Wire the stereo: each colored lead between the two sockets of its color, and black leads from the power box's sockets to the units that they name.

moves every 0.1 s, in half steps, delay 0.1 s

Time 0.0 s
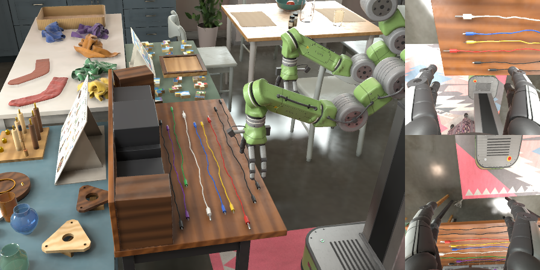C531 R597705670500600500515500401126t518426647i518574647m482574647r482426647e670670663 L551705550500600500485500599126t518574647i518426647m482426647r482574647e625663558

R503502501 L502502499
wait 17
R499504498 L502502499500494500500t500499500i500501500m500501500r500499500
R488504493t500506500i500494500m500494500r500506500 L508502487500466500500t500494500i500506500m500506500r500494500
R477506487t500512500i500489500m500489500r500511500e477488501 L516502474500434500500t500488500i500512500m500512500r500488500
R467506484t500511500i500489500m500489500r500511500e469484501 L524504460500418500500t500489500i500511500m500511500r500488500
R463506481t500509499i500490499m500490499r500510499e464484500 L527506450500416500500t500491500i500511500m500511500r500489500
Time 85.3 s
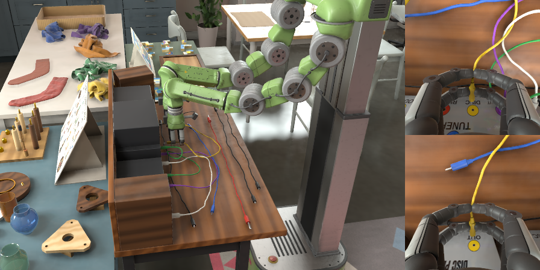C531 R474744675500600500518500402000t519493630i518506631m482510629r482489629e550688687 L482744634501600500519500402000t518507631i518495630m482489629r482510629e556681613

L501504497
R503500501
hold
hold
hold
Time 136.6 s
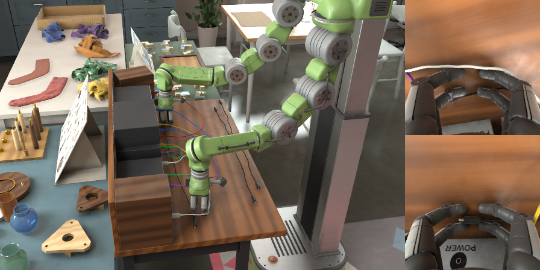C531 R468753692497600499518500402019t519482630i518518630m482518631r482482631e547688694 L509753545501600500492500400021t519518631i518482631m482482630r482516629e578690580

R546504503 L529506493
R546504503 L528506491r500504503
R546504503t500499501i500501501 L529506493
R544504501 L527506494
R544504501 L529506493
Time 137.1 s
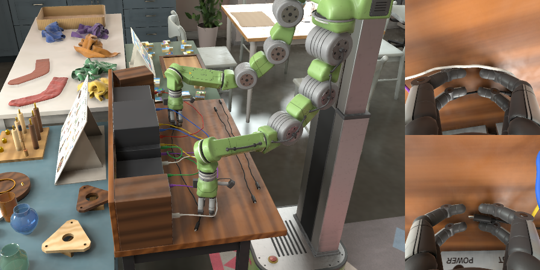C531 R479753693497600499518500402020t519482630i518518630m482518631r482482631e558694694 L515752543501600500491500400021t519519631i518482631m482482630r482518631e582692580

R543504503 L529506493
R540504502i500501501 L529508493
R536504503 L526504492t499499499r500501500
R528504503 L524504493
R521502503 L519502497
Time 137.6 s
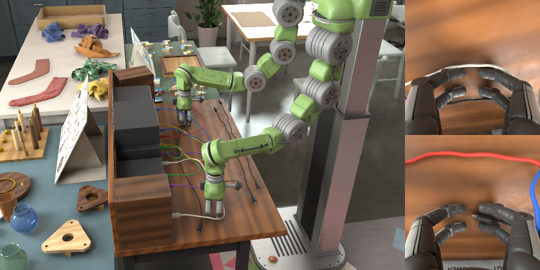C531 R489753693497600499518500402021t519482631i518518631m482518631r482482631e568697694 L521752540501600500491500400021t518518631i518482631m482482630r482519632e586693581

R513492501 L512492499
R506480501t499500501i500501501 L506482501t501500500
R500468500t500501500i500500499 L502474499r500499499
R500464500t500501499 L502470499
R502468499500504500500 L500468500
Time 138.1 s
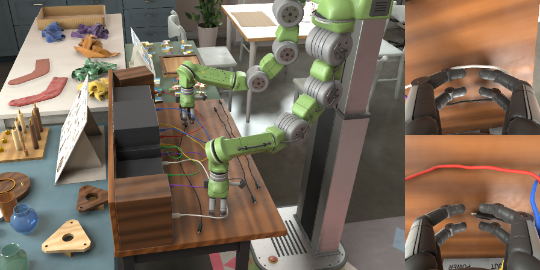C531 R491747693497600499518500402021t518482631i518519631m482518631r482482631e570696695 L524748539501600500492500400020t518518630i518482631m482482630r482519631e588692581

R503474501500510500500 L500470500500496500500t500500501
R501480502501522497500 L500474500500486500500
R500486500499534498500 L500478500500472500500
R500488500500538500500 L499480498500464500500
R501488502500538500500 L499480498500462500500
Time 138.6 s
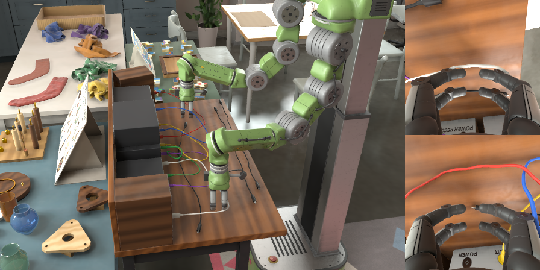C531 R491741693497600499499499400020t518482630i518518630m482518631r482482631e569695694 L523740539501600500506500400020t519518631i518482631m482482630r482519631e587690581

R501488502499538498500 L500480500500462500500
R503490501499538498500 L500480500499462498500
R503488501500538500500 L497480499499460498500
R500488500500538500500 L494480499500460500500t500501499
R500488500500538500500 L492482496500462500500
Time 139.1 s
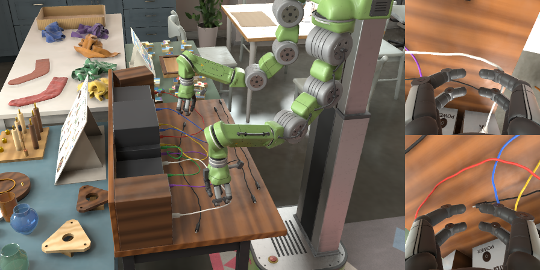C531 R491738693498600500467499406020t518482630i518518630m482518631r482482631e568695694 L523735539502600500538499407020t518518631i518482631m482482630r482519631e585689580

R500490500499538498500 L488484493500462500500
R501490502499540498500 L486490493500462500500
R501490502500540500500 L484492494500462500500
R500490500500538500500 L484494494498460501500
R502488499499536498500 L483496492498462501500
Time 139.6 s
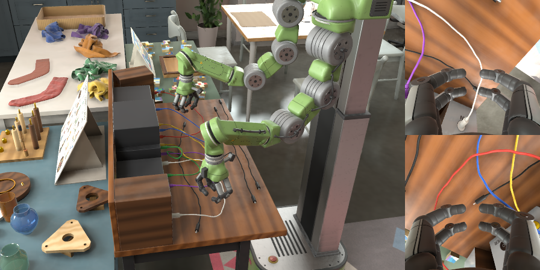C531 R491734693498600500435499424020t518482630i518518630m482518631r482482631e566695694 L519731537502600501568500427021t518519630i518482631m482482630r482519631e581688577

R501488502500538500500 L480498492500462500500
R501488502500538500500 L480498492500462500500
R500490500499538498500 L481498493500462500500
R500490500499538498500 L483500492498460501500
R500490500502538499500 L483500492498460501500
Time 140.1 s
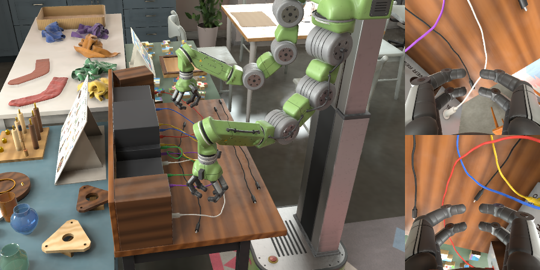C531 R491730693499600500413499451020t518482630i518518630m482518631r482482631e565694694 L514730535501600501590499456021t518519630i518482631m482482630r482519631e576687575

R500490500500538500500 L480500492500462500500
R497494499500538500500 L480500492500462500500
R497500499500538500500 L483502492498462501500
R497508499499538498500 L483502492498462501500
R498512501499536498500 L483500492500464500500
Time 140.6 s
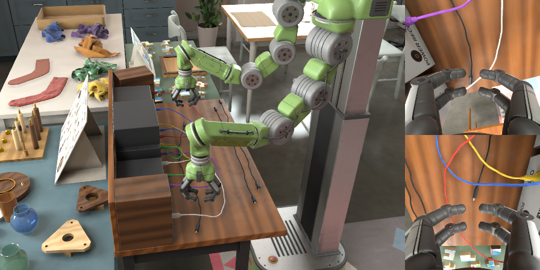C531 R490728693500600501401500485020t518482630i518518630m482518631r482482631e563693694 L508730533501600501600499491021t518519630i518482631m482482630r482519631e572686572

R501512502500522500500 L489500495500478500500
R503506501500508500500
hold
hold
R501504502
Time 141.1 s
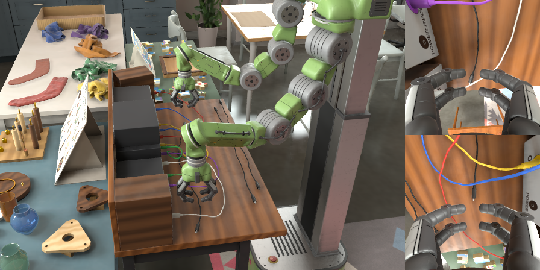C531 R490729693501600500400501503020t518482630i518518630m482518631r482482631e562694694 L506730532501600501600499508021t518519630i518482631m482482630r482519631e569685571

hold
L499502503
hold
hold
L501502502
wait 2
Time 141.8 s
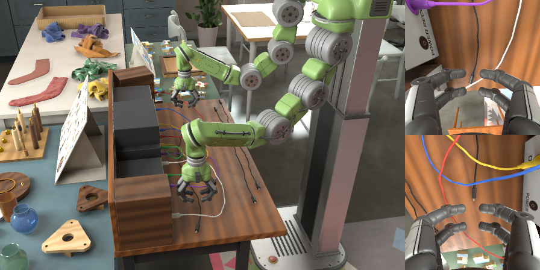C531 R490729693501600500400501502020t518482630i518518630m482518631r482482631e562694694 L505730532501600501600499508021t518519630i518482631m482482630r482519631e569685571

R501506502501508502500 L497502499498492501500
R501508502501516502500 L493504497498484501500
R498508501498518501500 L492504496500480500500
R498508501498516501500 L495504496500482500500
R498506501500512500500e496492501 L496504498498488501500
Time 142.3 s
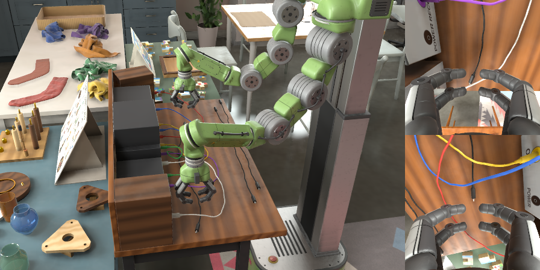C531 R490730693500600500401500514020t518482630i518518630m482518631r482482631e563696694 L504730531501600500598499521021t518519630i518482631m482482630r482519631e568684570

R501506502
hold
hold
hold
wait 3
R501504502
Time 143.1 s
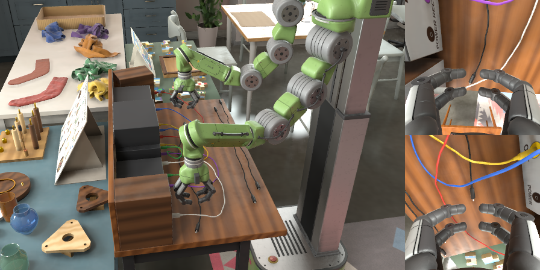C531 R490731693501600500401501517020t518482630i518518630m482518631r482482631e563695694 L503731531501600500597499523021t518519630i518482631m482482630r482519631e568684571

R501506504
hold
hold
hold
R502522499500496500500
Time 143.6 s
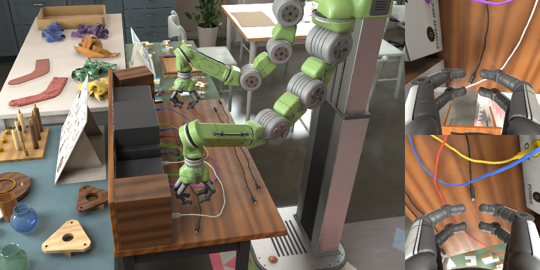C531 R490731693501600500401501516020t518482630i518518630m482518631r482482631e563695694 L503731531501600500597499523021t518519630i518482631m482482630r482519631e568684571

R501544497500492500500
R499554498498492501500
R499556498499492503500
R500558500499492503500
R502558499500494500500
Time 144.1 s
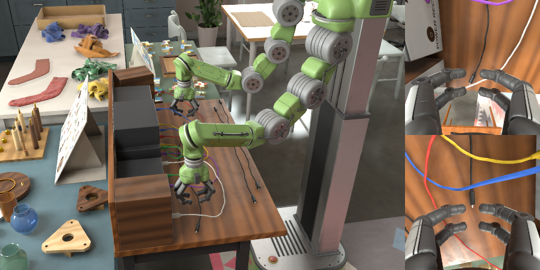C531 R490744693500600500400500509020t518482630i518518630m482518631r482482631e565699694 L503731531501600500597499523021t518519630i518482631m482482630r482519631e568684571

R500552500
R502544499
R502526492
R501510480
R499502474
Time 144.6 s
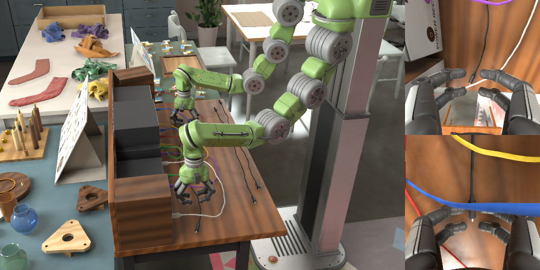C531 R489753691501600500400501508020t518482630i518518630m482518631r482482631e566700694 L503731531501600500597499523021t518519630i518482631m482482630r482519631e568684571

R501502473
R500502471
R499502474
R498504479m500501500
R500506486
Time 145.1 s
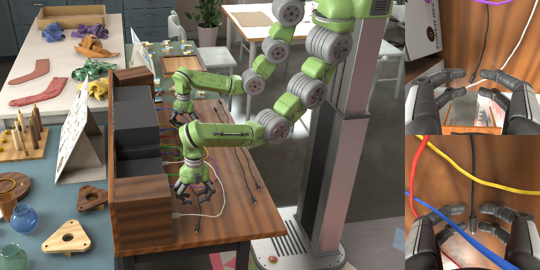C531 R489753684500600500400500508020t518482630i518518630m482518630r482482631e565699692 L503731531501600500597499523021t518519630i518482631m482482630r482519631e568684571

R502506492
R502506496
Rt500499501i500500501
Rm500501501
Rr500500501
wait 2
R502506499500496500500t500504500i500495500m500496500r500505500
R502506496t500505500m500495500
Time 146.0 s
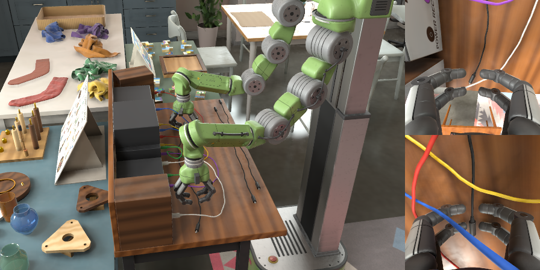C531 R489753682500600500400500508020t518482630i518518630m482518630r482482630e565699691 L504731531501600500597499523021t518519630i518482631m482482630r482519631e568684571

Ri500495500r500505500
R503504501500498500500t500503500i500495500m500495500r500505500
Rt500503500i500496500m500496500r500505500
Ri500495500m500501500r500499500
Rt500503500i500495500m500501500r500499500
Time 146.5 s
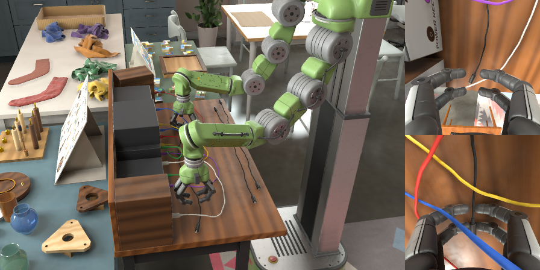C531 R489753681500600500400500506007t518488630i518511630m482513631r482488631e565699691 L503731531501600500597499523021t518519630i518482631m482482630r482519631e568684571

Rt500504500i500495500
Ri500495500
Rt500504500i500495500
Rt500504500i500495500
Rt500502498i500495497m500496498r500504498
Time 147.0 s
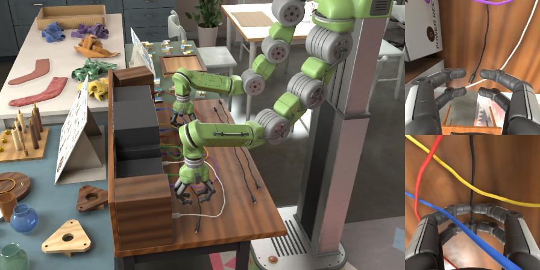C531 R489753681500600500400500506000t518491631i518507631m482514631r482487631e565699691 L504731531501600500597499523021t518519630i518482631m482482630r482519631e568684571

Rt500508494i500486491m500486493r500514493
Rt500514489i500478483m500479487r500521486
Rt500516488i500476481m500478485r500523484
Rr500522485
Ri500477482m500479486
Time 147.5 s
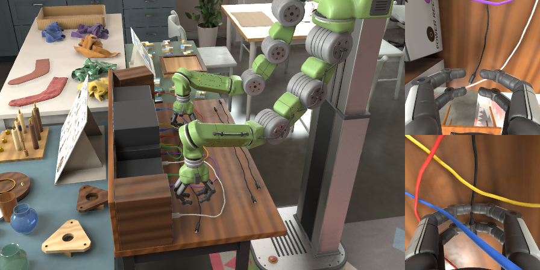C531 R489753681500600499400500506000t518492630i518506630m482511629r482489629e565699691 L503731531501600500597499523021t518519630i518482631m482482630r482519631e568684571

hold
hold
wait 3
R501484504 L506496506
R502464511 L509492510500502500500
R504462531 L513494515500504500500
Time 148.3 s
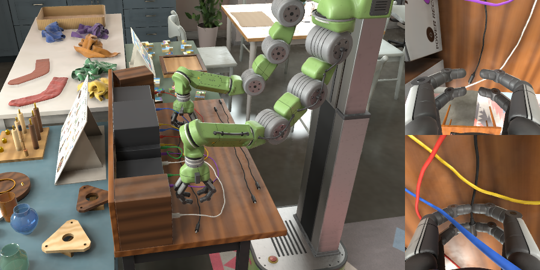C531 R489749682500600500400500506000t518492630i518506630m482511629r482489629e565699691 L504730532501600500597499522021t518519630i518482631m482482630r482519631e569685571

R508478550 L514498517
R508492562 L513504520500504500500
R508498565 L512504521
R509502559 L511506519500504500500
R508504548 L510508518
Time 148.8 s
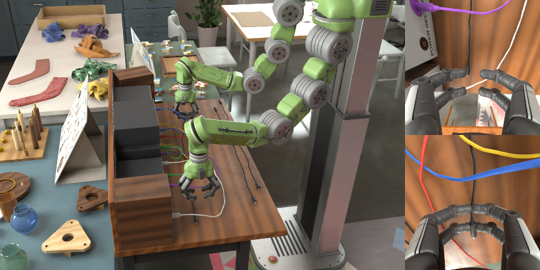C531 R491746696500600499400500506000t518492630i518506630m482511629r482489629e566699695 L507730536500600500598500520021t518519630i518482631m482482630r482519631e572687574

R505502528 L507506510
R502502511
R501502502
hold
hold
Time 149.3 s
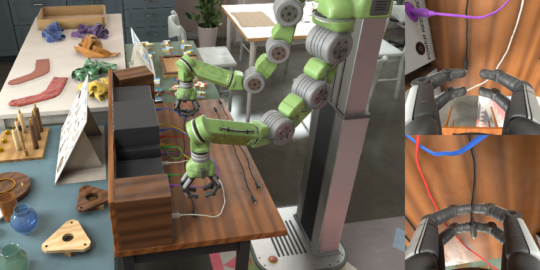C531 R491746701500600500400500506000t518492630i518506630m482511629r482489629e567699697 L508731538501600500598500519021t518519630i518482631m482482630r482519631e573688575

R501502502
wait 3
L494520509500502500500
L487538516500504500500
L480554521500504500500
L478562522501504502500
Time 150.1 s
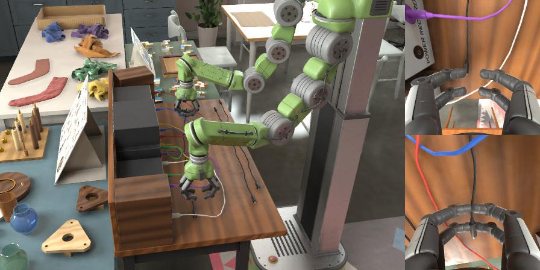C531 R491746701500600500400500506000t518492630i518506630m482511629r482489629e567699697 L506736540501600500599499517021t518519630i518482631m482482630r482519631e572689576

L483568518
L487566513
L494554509
L499538503
L503522501
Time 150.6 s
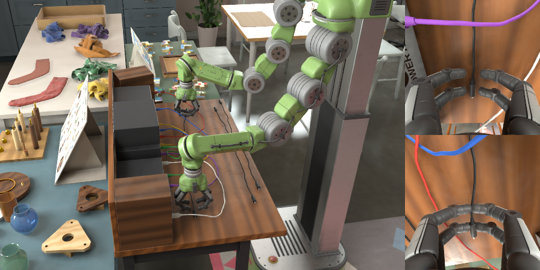C531 R491746701500600500400500506000t518492630i518506630m482511629r482489629e567699697 L502750544501600501599499516021t518519630i518482631m482482630r482519631e572691577

L502508499
hold
L503504501
hold
Lt500499501m500499501
Lr500499501
hold
Lt500498500i500503500m500502500r500497500
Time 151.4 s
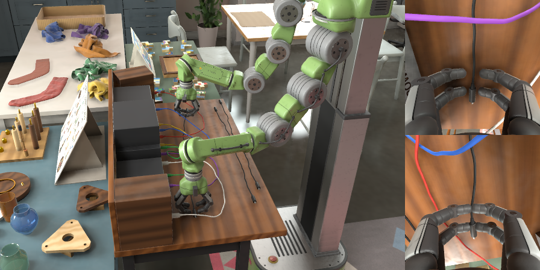C531 R491746701500600500400500506000t518492630i518506630m482511629r482489629e567699697 L502753544500600500599500516020t518518631i518482630m482482630r482518631e572691578

L501504502500504500500t500495500i500505500m500505500r500495500
Lr500495500
Lt500496500i500505500m500505500r500495500
L502502499500502500500t500497500i500505500m500505500r500495500
Lt500497500i500505500m500500501r500500501
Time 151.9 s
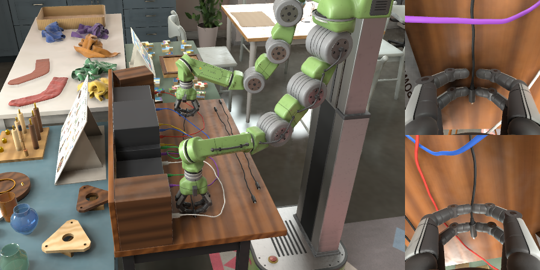C531 R491746701500600500400500506000t518492630i518506630m482511629r482489629e567699697 L502753544500600500599500513008t518512631i518488630m482487631r482513631e572691578

Lt500497500i500505500m500499500r500501500
L503504501t500496500i500505500
Lt500496500i500505500
Lt500496500i500505500
Lt500496500i500506500
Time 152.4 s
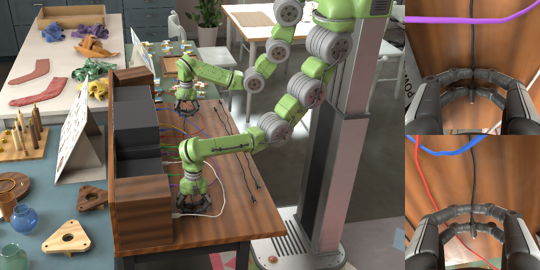C531 R491746701500600500400500506000t518492630i518506630m482511629r482489629e567699697 L502753544500600500599500513000t519508631i518493631m482486631r482514631e572691578

Lt500498498i500505497m500504498r500496498
Lt500491493i500514490m500514492r500486492
Lt500486488i500522482m500521486r500479486
Lt500484488i500524481m500522485r500478485
hold
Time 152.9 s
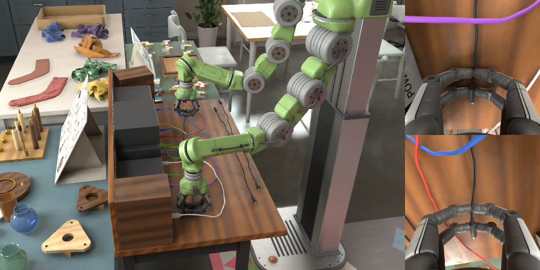C531 R491746701500600500400500506000t518492631i518506630m482511629r482489629e567699697 L502753544500600500599500513000t519508631i518494631m482489629r482511629e572691578

hold
R513496491 L500492500m500521486
R527490482 L500482500
R540482473500498500500 L500476500
R550478466500492500500 L503474501
R554476461500480500500 L503474501
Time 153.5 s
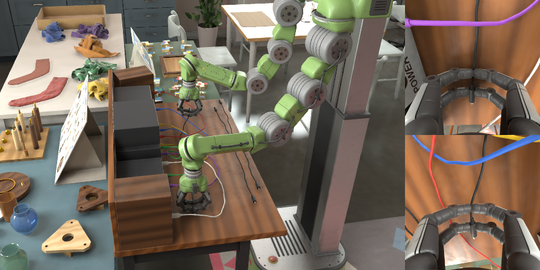C531 R497742697500600500400500505000t518492631i518506630m482511629r482489629e574701695 L502749544500600500599500513000t519508631i518494631m482489629r482510629e572691578

R554476461500468500500 L501474502
R552476463499464498500 L500478500499506498500
R550478459499464498500 L500482500499514498500
R541478453499462498500 L500484500499524498500
R531478445502462499500 L501488502498534497500
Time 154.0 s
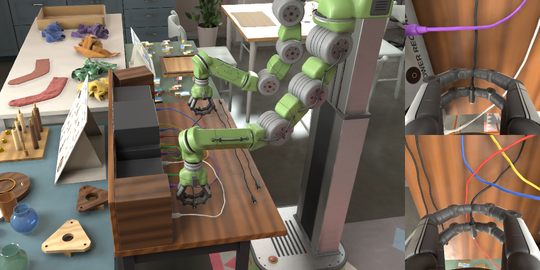C531 R511735686499600500403499475000t518492631i518506630m482511629r482489629e584700693 L502742544501600500600499506000t519508631i518494631m482489629r482510629e571690578

R519478439502464499500 L501490502498538497500
R512480436499464498500 L502490503499538496500
R508478434497464499500 L501488502498538497500
R507478435497464499500 L499488503498538497500
R507480435500462500500 L501490504498538497500
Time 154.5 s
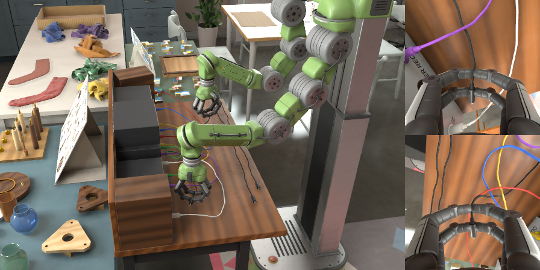C531 R514729670500600500415500447000t518492631i518506630m482511629r482489629e584695691 L503739544503600497597496475000t519508631i518494631m482489629r482510629e570688578

R507478435500462500500i500477482 L501490504498538497500
R508478437499464498500 L502490503498538497500
R507478435497464499500 L501490504498538497500
R505478436498464501500 L500492507498538497500
R502478436498464501500 L498494511499538498500
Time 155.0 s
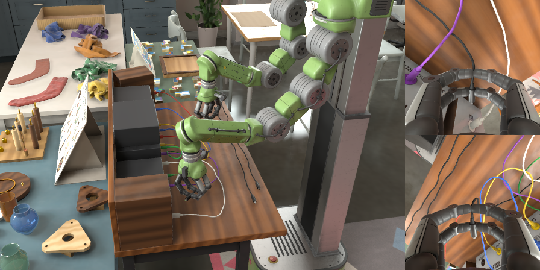C531 R516721651500600500441501419000t518492631i518505630m482511629r482489629e578687685 L503736545505600494579492440000t519508631i518494631m482489629r482510629e570687579

R493478440497464499500 L496496512499538498500
R477478445497462499500 L495500511498538497500
R458480456500462500500 L494504509498538497500
R445482465500464500500 L492508510498538497500
R439484471498464501500 L494510509498538497500
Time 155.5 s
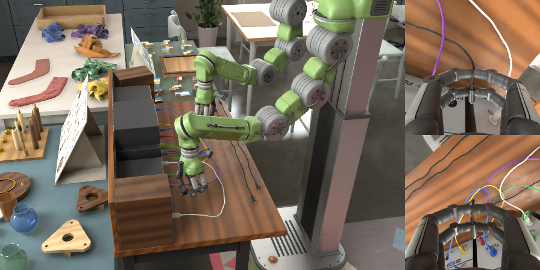C531 R511716637500600501469501405000t518492630i518505630m482511629r482489629e570682678 L501735547504599491556490418000t519508631i518494631m482489629r482510629e570687581

R439484474498464501500 L494510506496540498500
R440484475498464501500 L496510505496538498500
R439484474498464501500 L496510505499536498500
R439488474498464501500 L493514504499526498500
R440494475498466501500 L489520502499514498500
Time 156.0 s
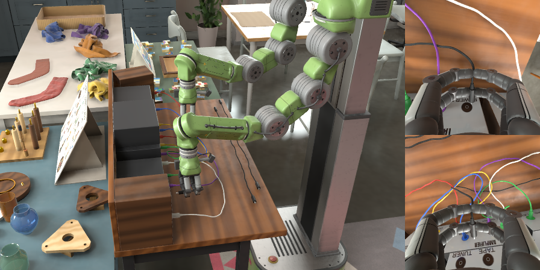C531 R494711630501600501502501400000t518492630i518505630m482511629r482489629e555674669 L499738548503599487524487404000t519508631i518494631m482489629r482510629e570687582

R450506483498478504500 L487522499500504500500
R464518490 L487518499
R481516496498500501500 L493512500
hold
R501502502
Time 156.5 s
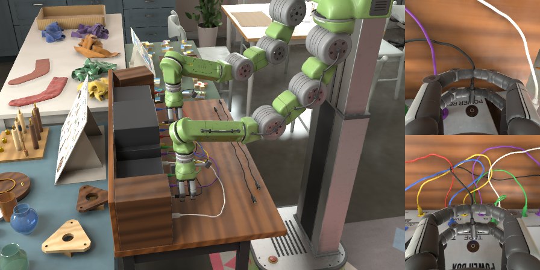C531 R482713625501600500519500402000t518492630i518505630m482511629r482489629e546670664 L496742548503599487518487402000t519508631i518494631m482489629r482510629e568687582

hold
hold
hold
hold
R498502501 L498500501
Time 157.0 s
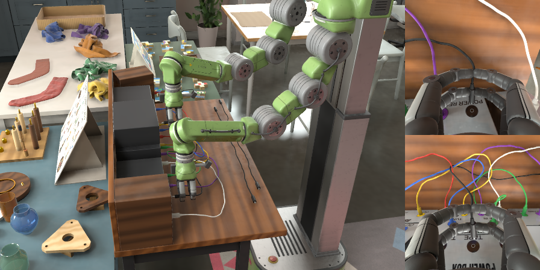C531 R482713625500600500519500402000t518492630i518505630m482511629r482489629e546670664 L496742548503599487518487403000t519508631i518494631m482489629r482510629e568687582

R496500501 L496500501
R494500502 L493500500
R494500502 L492500498
R494500502 L493500500
R494500502 L494500499
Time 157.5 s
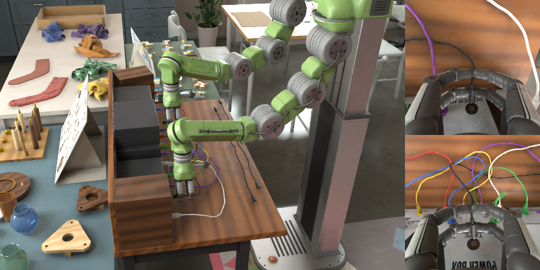C531 R480713625500600500519500402000t518492631i518505630m482511629r482489629e545670664 L494742548503599487518486403000t519508631i518494631m482489629r482510629e566686581

R494502502 L494500499
R493502500 L494500499
R493500500i500477482 L493502500
R493500500 L493500500
R493502500 L493500500
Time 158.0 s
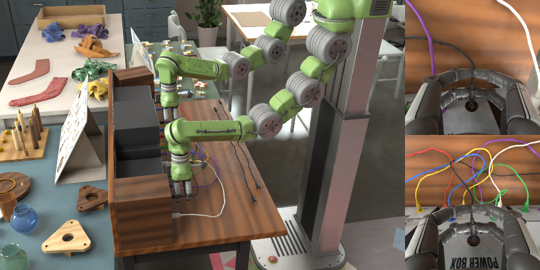C531 R478713625500600500519500402000t518492631i518505630m482511629r482489629e543669663 L492742547503599487518487403000t519508631i518494631m482489629r482510629e564684581

R492500498 L493500500
R493500500 L491500501
R490498500 L490500500
R484498498 L487498499
R484498498 L486498497
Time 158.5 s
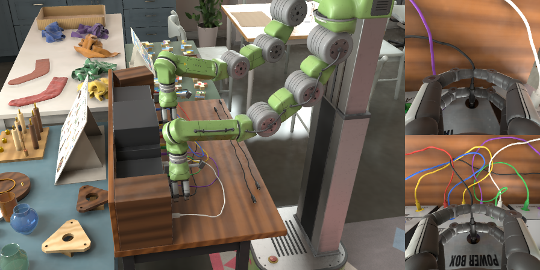C531 R477712624500600500519500402000t518492631i518506630m482511629r482489629e541667663 L491742547503599487518487403000t519508631i518494631m482489629r482510629e562683580

R484500498 L483498497
R482496498 L482496498
R479496497t500516488 L481494496
R482496498 L481496496m500522486
R480494499 L481492496
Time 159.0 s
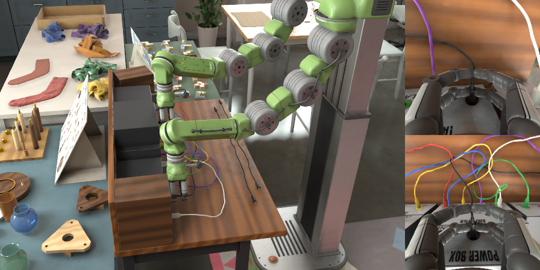C531 R475712624501600500519500402000t518492631i518506631m482511629r482489629e539666662 L489742547503599487518487403000t519508631i518495631m482489629r482510629e560681580

R477494498i500476482r500522485 L478492496
L476492497t500484488
hold
Ri500476481m500478485 Lr500478485
L478492496
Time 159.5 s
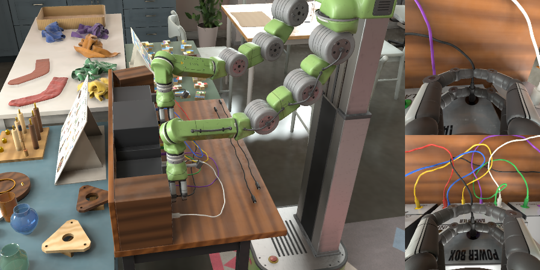C531 R475712623501600500518500402000t518492631i518506631m482511629r482489629e538665661 L489742547503599487518487403000t519508631i518494631m482489629r482511629e559680579

hold
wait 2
R487500502t500514489i500479484m500481487r500520487 L487498499t500486489i500521484m500520487r500480487
R498506504t500505495i500491492m500490494r500510494 L497504499t500495494i500509492m500510494r500490494
R498506504t500494499i500507499m500502500r500497500 L498504501t500506498i500493498m500498499r500503499
Rt500490500i500513500m500507501r500493501 Lt500510500i500487500m500493501r500507501
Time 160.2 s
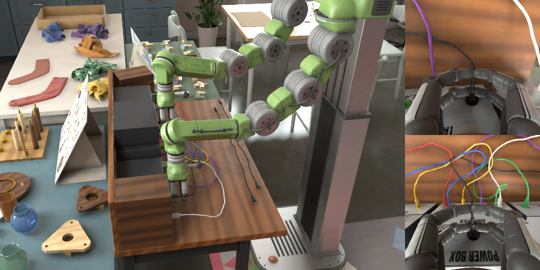C531 R475713624500600500519500402000t518491630i518506629m482512630r482489629e539666662 L489742547502599487518487402000t519510630i518494629m482488629r482512629e560682580

Rt500489501i500514501m500507501r500492502 Lt500510501i500486502m500492502r500508502
R505502504t500494501i500509501m500506501 L503500501t500506501i500491502r500507502
R521492505t500499500i500503500m500502500r500497500 L518492505t500501500i500497500m500498500r500502500
R534484508r500499500 L532484508
R548468518500504500500m500499500r500501500 L540476509m500501500
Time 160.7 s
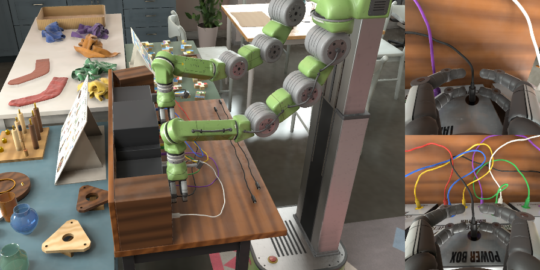C531 R476712624500600500519500402022t518481631i518519630m482519631r482481631e541667663 L490742547503599487518487402021t519519631i518481631m482481630r482519631e561683580

R557460531500512500500 L540470509500498500500r500499500
R554470555500524500500 L540468509500486500500
R545490578502532499500 L541472506501472502500
R539508590501536497500 L545480506501464502500
R537520591501538497500 L551488507503462501500
